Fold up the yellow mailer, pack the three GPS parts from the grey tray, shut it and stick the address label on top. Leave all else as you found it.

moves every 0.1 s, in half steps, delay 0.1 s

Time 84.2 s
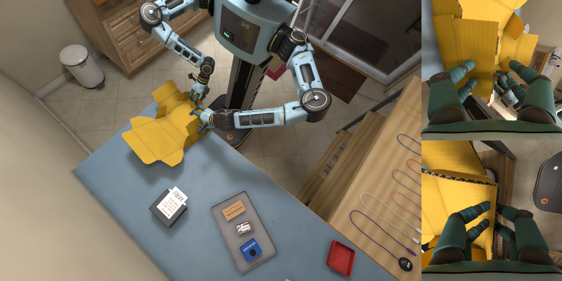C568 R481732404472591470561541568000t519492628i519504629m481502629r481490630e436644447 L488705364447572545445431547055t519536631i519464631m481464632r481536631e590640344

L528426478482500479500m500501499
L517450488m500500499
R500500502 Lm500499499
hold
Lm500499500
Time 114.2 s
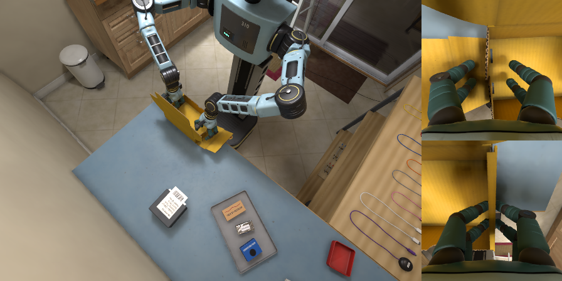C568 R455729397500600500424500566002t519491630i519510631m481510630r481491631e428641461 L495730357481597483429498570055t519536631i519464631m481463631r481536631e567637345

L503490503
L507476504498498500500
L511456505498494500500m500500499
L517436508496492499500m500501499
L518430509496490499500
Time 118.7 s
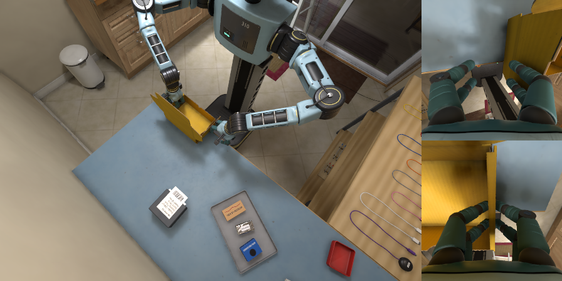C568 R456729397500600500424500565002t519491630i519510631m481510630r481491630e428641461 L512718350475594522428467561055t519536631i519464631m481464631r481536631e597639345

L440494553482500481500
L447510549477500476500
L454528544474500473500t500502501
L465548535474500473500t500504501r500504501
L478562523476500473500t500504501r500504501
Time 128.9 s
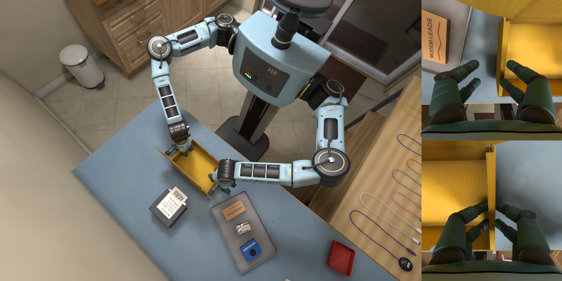C568 R469729332500600500425500566004t519490630i519511631m481511630r481490631e451644400 L515721291499600501425499566055t519539631i519468631m481468631r481527630e586636288

R500464502t500494500i500506500m500506500r500492500 L504466499498502500500t500499500r500515499
R501444506t500488500i500512500m500512500r500487500 L522462485498508500500t499491501i500498500r500496500
R501432506t500489501i500510500 L544464463500516500500t500492501r500489501
R501436504t500493501i500507500m500507501r500493500 L567466436500524500500e568484492
R499446504500504500500 L579468414500532500500r500494500
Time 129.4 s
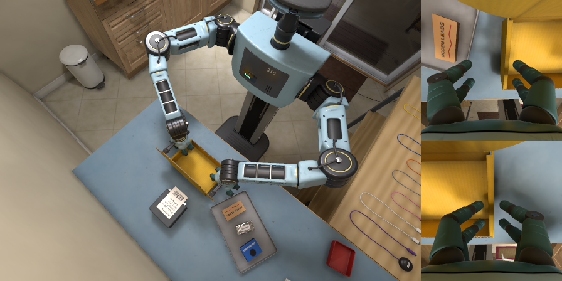C568 R469720332500600500425500566028t519478630i519522631m481522630r481478631e450640402 L518715288500600500428499569067t519542631i519459631m481460631r481546631e589634287

R499456514500516498500 L576480393500538500500
R496460524500532500500 L559496387500540498500
R493458535500550500500 L534512395499534498500r500499500
R488456540500566500500 L512520417499526498500
R484458541500576498500 L500516449498516500500
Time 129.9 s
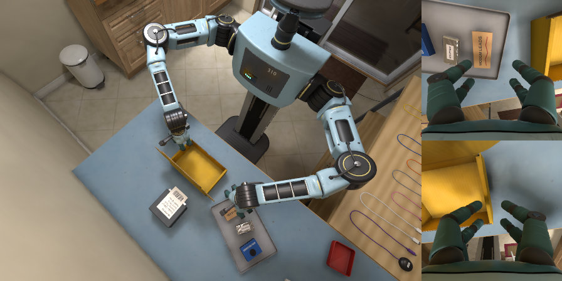C568 R468711335500600499438500578030t519477631i519523631m481524631r481477631e448636406 L530713268500600501447499585066t519542631i519459631m481460631r481542631e601634286

R481462536500580498500
R480468530500580498500e495480530
R477472525502580500500
R476474523502580500500
R474476521502580500500
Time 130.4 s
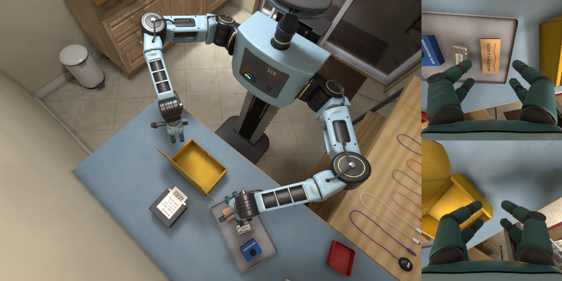C568 R464704341500600499487501599030t519477631i519523631m481524631r481477631e447632414 L530715263500600501451499587066t519542631i519459631m481460631r481541631e599636286

R474476521500580500500
R476476521500580500500
R476476521500580500500
R478478521502576500500
R479480518502566500500
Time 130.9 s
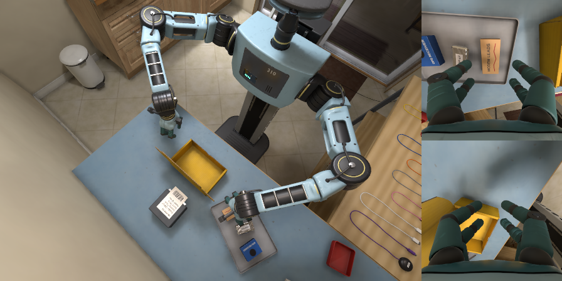C568 R459700345500600499541501591030t519477631i519523631m481524631r481477631e446630420 L530715263500600501451500587066t519542631i519459631m481460631r481541631e599636286

R485486513500552500500
R490490508500532500500
hold
hold
hold
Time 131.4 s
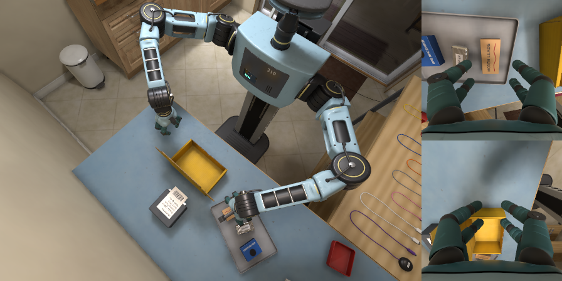C568 R456697347500600500565501576030t519477631i519523631m481524631r481477631e446629422 L530715263500600501451500587066t519542631i519459631m481460631r481541631e599636286

R501500502
hold
hold
hold
R503500503
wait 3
L504518501
L504538501
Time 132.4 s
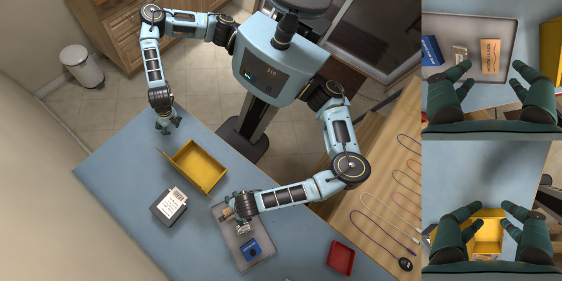C568 R456697347500600500565500576030t519477631i519523631m481524631r481477631e446629422 L530715263500600501451500587066t519542631i519459631m481460631r481541631e599636286

L504564499
L502580499
L502580500e477534501
L502572500e477528501
L503562503
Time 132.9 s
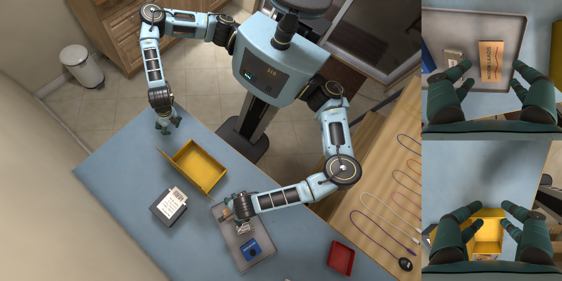C568 R456697347500600500565500576030t519477631i519523631m481524631r481477631e445629422 L530726262500600501451499587066t519542631i519459631m481460631r481541631e597641286

L501554502
L503538503
L501520502
hold
hold
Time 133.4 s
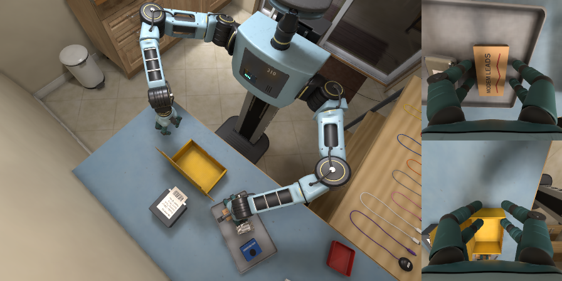C568 R456698347500600500565500576030t519477631i519523631m481524631r481477631e446629422 L530736262500600501451499587066t519542631i519459631m481460631r481541631e594645286

L501500502500498500500t500496500i500506500m500505500r500495500
hold
Lt500495500r500495500
Lt500495500i500505500m500505500r500495500
Lt500495500i500505500m500505500r500495500
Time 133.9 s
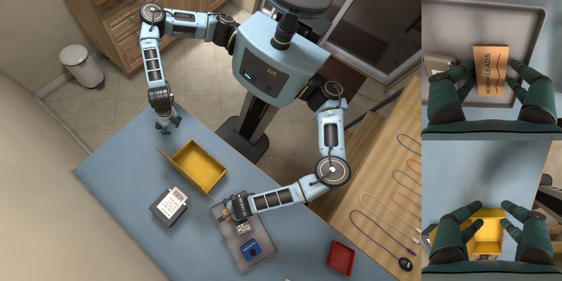C568 R456698347500600500565500576030t519477631i519523631m481524631r481477631e446629422 L530736263500600501450499587059t519538631i519463631m481463631r481537631e594645286

Lt500495500i500505500m500505500r500495500
Lt500495500i500505500m500505500r500495500
Lt500495500i500505500m500505500r500495500
Lt500495500i500505500m500505500r500495500
Lt500495500i500500501m500500501r500500499
Lt500496499i500506499m500506499r500493499
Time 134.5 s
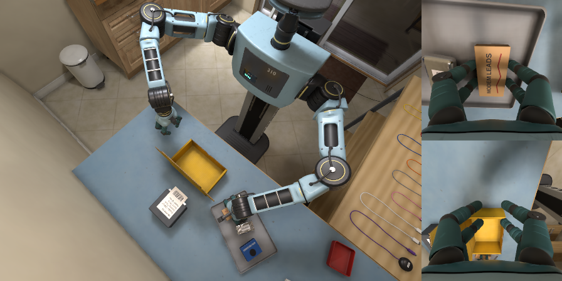C568 R456697347500600500565500576030t519477631i519523631m481524631r481477631e446629422 L530736263500600501450499587048t519532631i519468631m481468631r481532631e594645286

Lt500490497i500517496m500517496r500483496
Lt500484495i500527492m500527492r500473492
Lt500483495i500528491m500528491r500473491
Lt500484496r500474492
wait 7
L501476502
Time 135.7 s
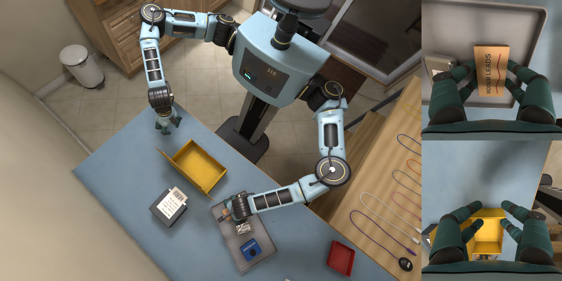C568 R456697347500600500565500576030t519477631i519523631m481524631r481477631e446629422 L530736262500600500450500587043t519529630i519470631m481470631r481529631e594645286

L501450502
L500432500
L501428502
L501420502
L501408502
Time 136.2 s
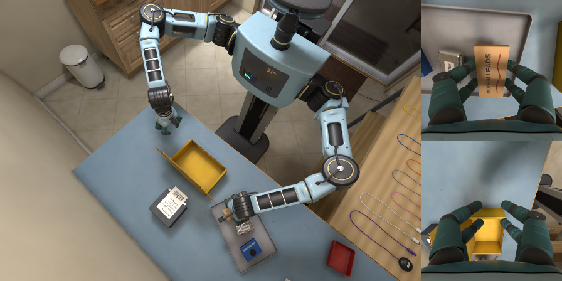C568 R456697347500600500565500576030t519477631i519523631m481524631r481477631e445629422 L530727262500600500450500587043t519529630i519470631m481470631r481529631e597641286

L500410502
L502422500
L501450502
L502472500
hold
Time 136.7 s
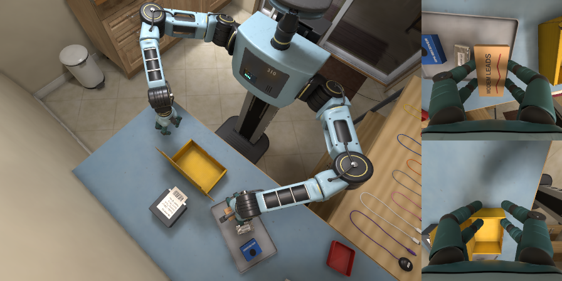C568 R456697347500600500565500576030t519477631i519523631m481524631r481477631e445629422 L530712263500600500450499587043t519529630i519470631m481470631r481529631e600635286

hold
hold
L503496521500488500500
L504492542498474500500
L500490568498454500500e510482502
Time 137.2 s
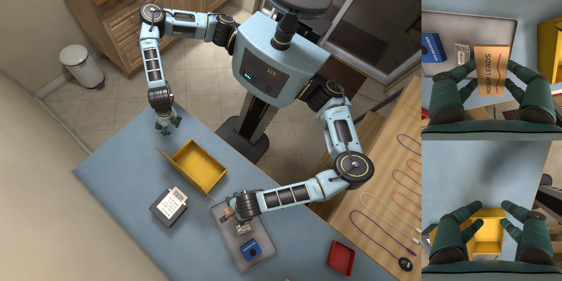C568 R456698347500600500565500576030t519477631i519523631m481524631r481477631e446629422 L530711263500600501448499586043t519529630i519470631m481470631r481529631e600635286

L492488584500438500500e497476503
L474490588500428500500
L456494588502426500500
L438498584502424500500
L427500579502424500500
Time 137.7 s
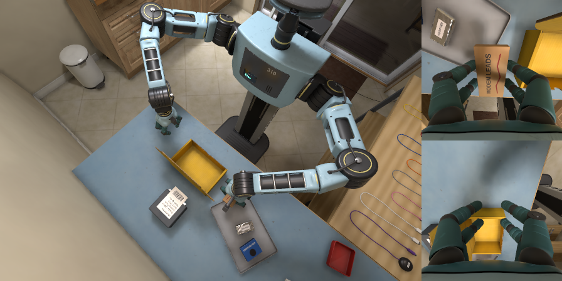C568 R456697347500600500565500576030t519477631i519523631m481524631r481477631e446629422 L526710279500600500417500556043t519529630i519470631m481470631r481529631e600631287

L421502578500424500500
L417502577500424500500
L417502577500424500500
L416502576500424502500
L416502576500424502500
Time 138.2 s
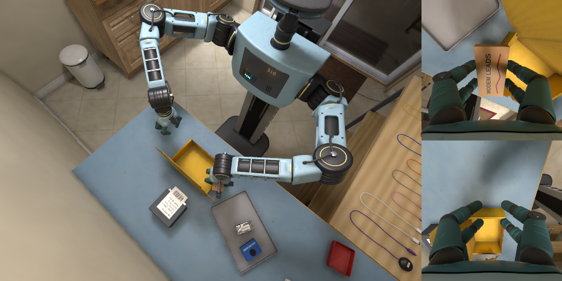C568 R456698347500600500565500576030t519477631i519523631m481524631r481477631e446629422 L510710294501600500400501508043t519529630i519470631m481470631r481529631e584630289

L418504575500424502500e410500540
L418502575500424502500
L418502575500424502500
L416502574500424502500
L418502573500424502500
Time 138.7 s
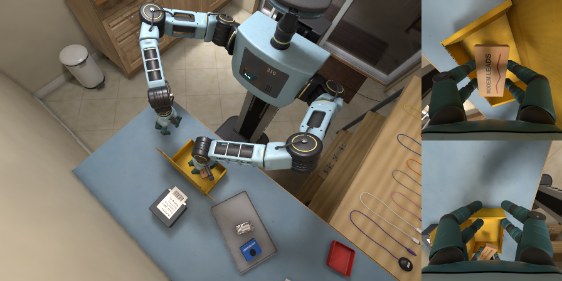C568 R456698347500600500565500576030t519477631i519523631m481524631r481477631e446629422 L493711308501600500410500457043t519529630i519470631m481470631r481529631e566630297

L429502565500434502500
L444502554500446502500
L465500535500466502500
hold
hold
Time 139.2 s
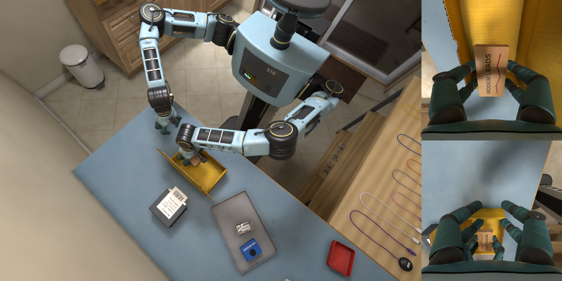C568 R456698347500600500565500576030t519477631i519523631m481524631r481477631e445629422 L480712319501600500433500426043t519529630i519470631m481470631r481529631e553633307

hold
hold
Lt500486497
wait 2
L504498499
L505498497
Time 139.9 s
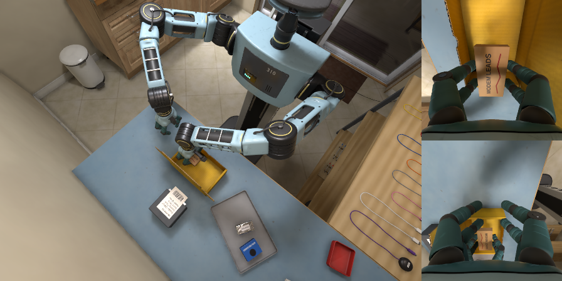C568 R456698347500600500565500576030t519477631i519523631m481524631r481477631e445629422 L480712319500600500434500425043t519529630i519470631m481470631r481529631e552633308

hold
hold
hold
L504518501
L504542501
L502572499500498500500
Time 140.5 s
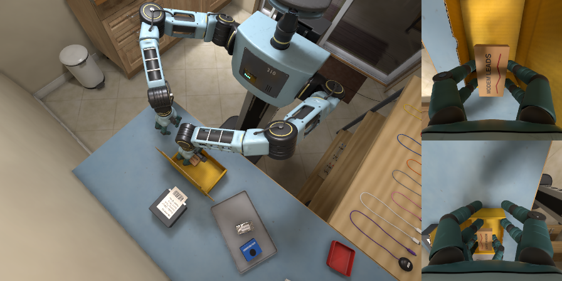C568 R456698347500600500565500576030t519477631i519523631m481524631r481477631e445629422 L480712319500600500434500425043t519529630i519470631m481470631r481529631e552633308

L503592497
L503598497
L504592499
L504576499500498502500
L504560501
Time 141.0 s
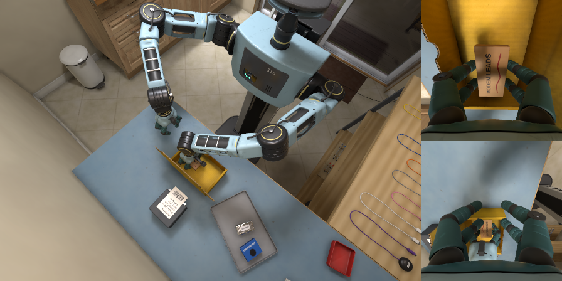C568 R456698347500600500565500576030t519477631i519523631m481524631r481477631e446629422 L480729318501600500435501424043t519529630i519470631m481470631r481529631e550643309

L504538501
hold
hold
hold
Lt500489498i500521494m500521494r500480495
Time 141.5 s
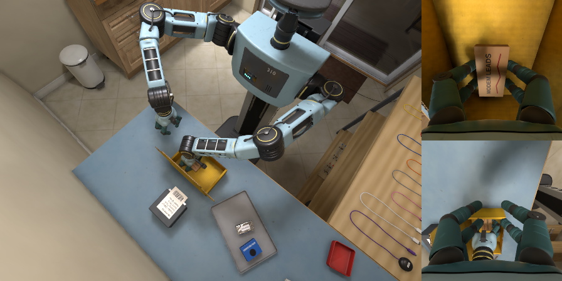C568 R456698347500600500565500576030t519477631i519523631m481524631r481477631e445629422 L480737319500600500435500424043t519529630i519470631m481470631r481529631e549648311

Lt500496500i500507499m500507499r500493499
Lt500501500i500499500m500499500r500501500
Lt500503500i500497500m500497500r500503500
Lt500505500i500495500m500495500r500505500
Lt500509500i500491500m500491500r500509500
Li500490500m500490500r500510500
Lt500504500i500491500m500491500r500510500
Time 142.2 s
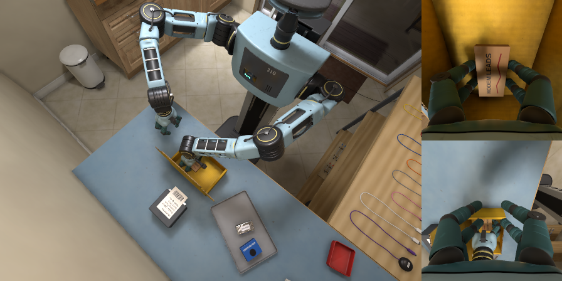C568 R456698347500600500565500576030t519477631i519523631m481524631r481477631e446629422 L480737318500600500435500424054t519535631i519465631m481465631r481534631e549648311

Li500493500m500493500r500507500
Li500497500r500505500
Li500501500r500499500
Li500503500m500501500r500497500
Lt500496500i500507500m500507500r500493500
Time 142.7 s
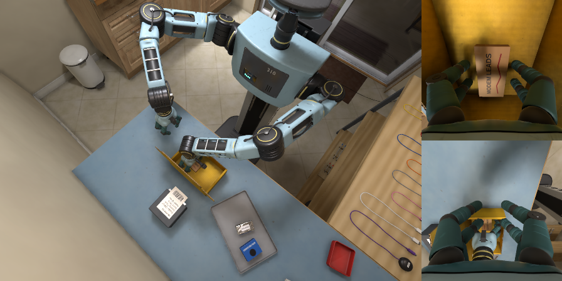C568 R456698347500600500565500576030t519477631i519523631m481524631r481477631e445629422 L480737318500600500435500424066t519540631i519457631m481456631r481543631e549648311

Lt500492500i500512500m500513500r500488500
L502496500t500490499i500515499m500517499r500486499
L502474500t500496500i500510500m500511500r500490500
L502452500t500506500i500494500m500495500r500506500
L504440501t500509501i500490501m500490501r500509501
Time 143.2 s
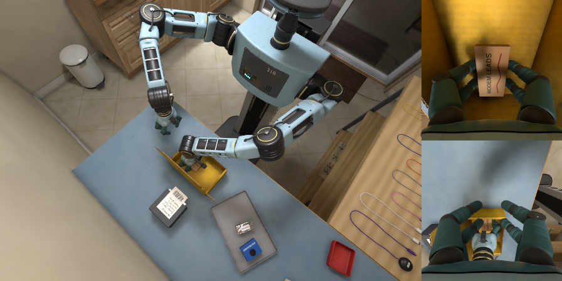C568 R456698347500600500565500576030t519477631i519523631m481524631r481477631e445629422 L480735319500600500435500424048t519533631i519469631m481469631r481532631e549647311

L504440501i500490500m500489500r500510500
L504436501t500503500i500496500m500495500r500504500
L502430500m500499500
L504432499t500499500m500501500r500499500
L504442499
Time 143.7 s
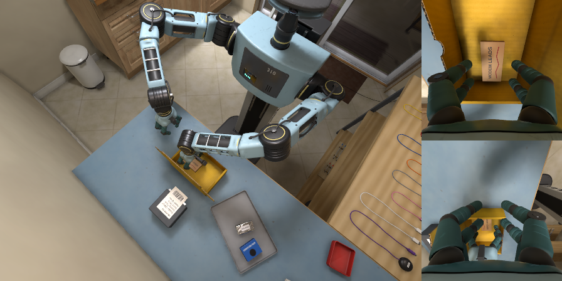C568 R456698347500600500565500576030t519477631i519523631m481524631r481477631e445629422 L480723319500600500435499424064t519540631i519460631m481459631r481540631e551640308

L504462501m500501500
hold
L502492500
hold
hold
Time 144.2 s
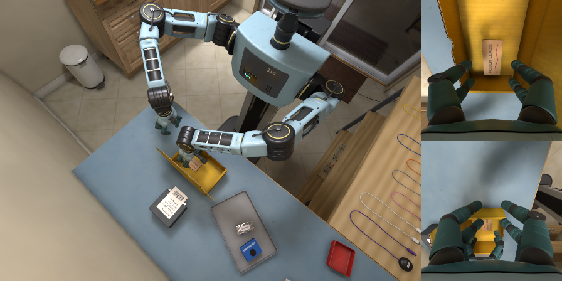C568 R456698347500600500565500576030t519477631i519523631m481524631r481477631e445629422 L480717319500600500435500424063t519540631i519460631m481460631r481540631e552636307

hold
L522496487500504500500t500512500i500488500m500488500r500512500e515490487
L543494469500508500500t500517500i500484500m500484500r500516500e532484471
L569490445500514500500e559474451
L590488427500518500500e576474440
L602484418500520500500e591472438
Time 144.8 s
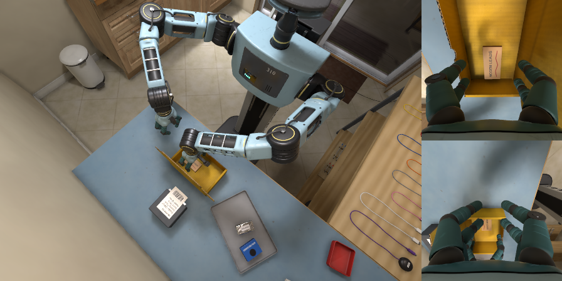C568 R456698347500600500565500576030t519477631i519523631m481524631r481477631e445629422 L485716315500600500433500426090t519554631i519447631m481448631r481552632e556633304

L608484413500520498500
L610484414500520498500
R501498502 L608484413500520498500
L610486414500520498500
L608486411500520498500
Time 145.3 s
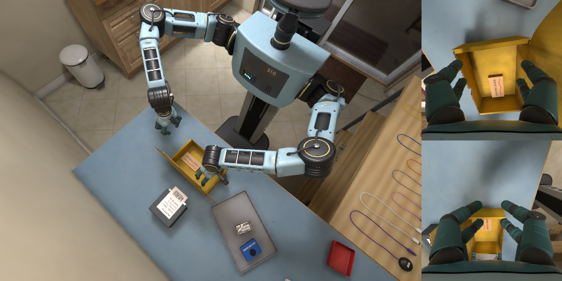C568 R456698347500600500565500576030t519477631i519523631m481524631r481477631e445629422 L505713298499600500423499436096t519556631i519444631m481444631r481556631e576628292

L608488411500522498500
L605488406500522498500
L598494401500522498500e587506488
L590498394500520500500e572508493
L577506387500520500500
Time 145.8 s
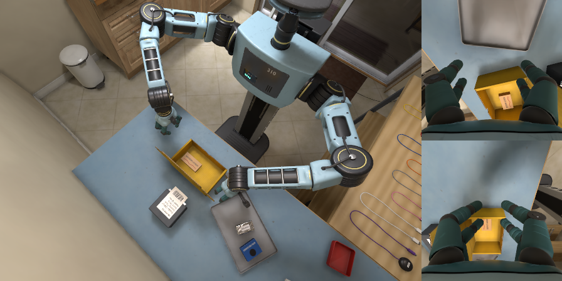C568 R456697347500600500565500576030t519477631i519523631m481524631r481477631e445629423 L525711280499600500415500448096t519556631i519444631m481444631r481556631e597628287

L566512382498522500500
L557516376499522498500
L549518376499520498500
L539518390498518500500
L530516411498514500500
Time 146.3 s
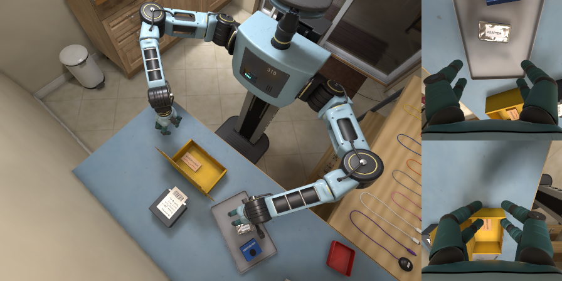C568 R456697347500600500565500576030t519477631i519523631m481524631r481477631e445629422 L538713256500600501408500461096t519556631i519444631m481444631r481556631e604632286

L518510443
hold
hold
hold
hold
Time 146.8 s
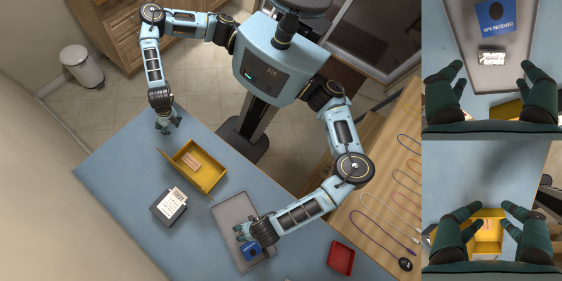C568 R456697347500600500565500576030t519477631i519523631m481524631r481477631e445629422 L542715245500600501406500467096t519556631i519444631m481444631r481556631e602636286

hold
hold
L499498504
hold
L499498504
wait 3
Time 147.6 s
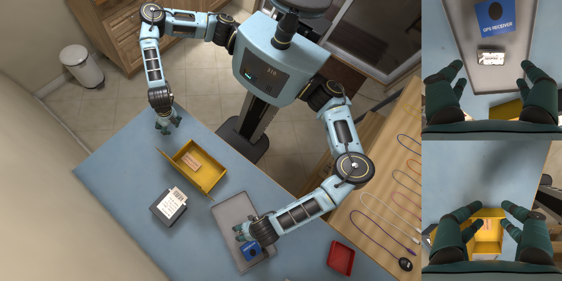C568 R456697347500600500565500576030t519477631i519523631m481524631r481477631e445629422 L542715245500600500406500466096t519556631i519444631m481444631r481556631e602635286

L501516502500502500500
L501536502
L501562502500504500500
L501578502
L501578504
L501570502
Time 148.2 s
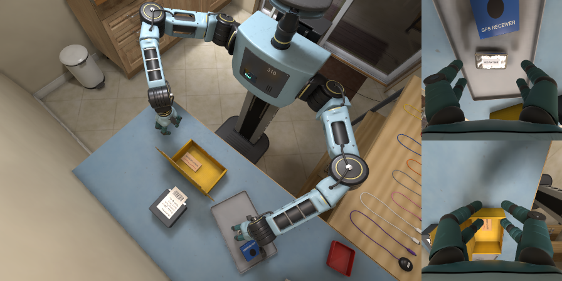C568 R456697347500600500565500576030t519477631i519523631m481524631r481477631e445629422 L542723245500600501405500468096t519556631i519444631m481444631r481556631e600639286

L501560502
L501552502
L501536502
hold
hold
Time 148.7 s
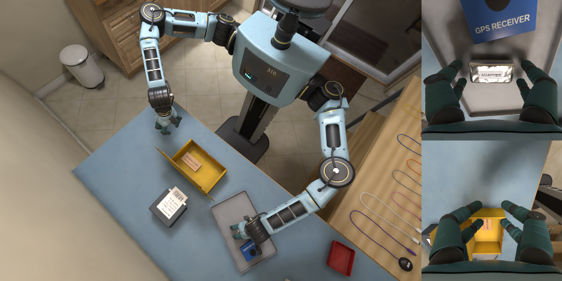C568 R456697347500600500565500576030t519477631i519523631m481524631r481477631e445629422 L542736245500600501405501468096t519556631i519444631m481444631r481556631e597646286

hold
hold
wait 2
Lt500495500i500505500m500505500r500496500
hold
Li500505500r500496500
